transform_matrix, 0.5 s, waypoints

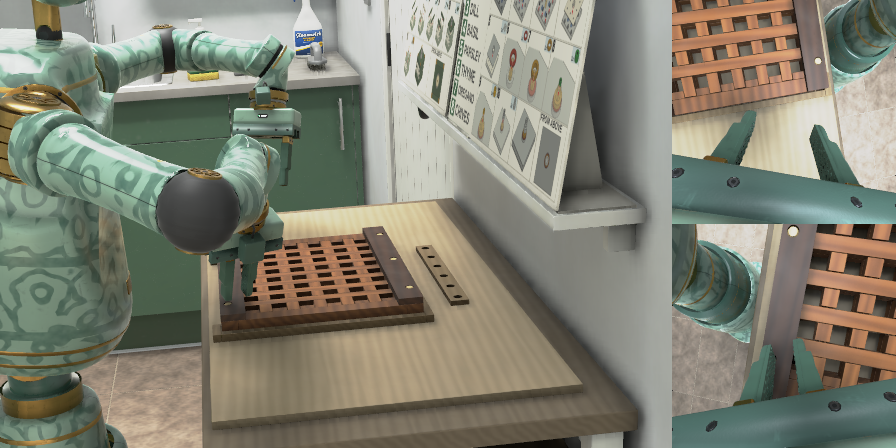R 319 -125 67, -13 32 -94, 93 38 0, 21. L 387 229 142, -14 -32 -94, -92 39 0, 60. Base. Camera 300 -1679 606, 10 95 -28, 99 -12 -5
right matrix: -0.353 0.927 -0.129 0.319 0.868 0.376 0.325 -0.125 0.350 0.002 -0.937 0.067; gripper: 0.021
left matrix: -0.363 -0.921 -0.140 0.387 -0.864 0.389 -0.320 0.229 0.349 0.004 -0.937 0.142; gripper: 0.060
base: 0.000 0.000 0.000

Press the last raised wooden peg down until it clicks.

right matrix: -0.353 0.927 -0.126 0.342 0.867 0.375 0.327 -0.157 0.350 0.006 -0.937 0.138; gripper: 0.060
left matrix: -0.363 -0.921 -0.139 0.386 -0.864 0.389 -0.320 0.229 0.349 0.003 -0.937 0.142
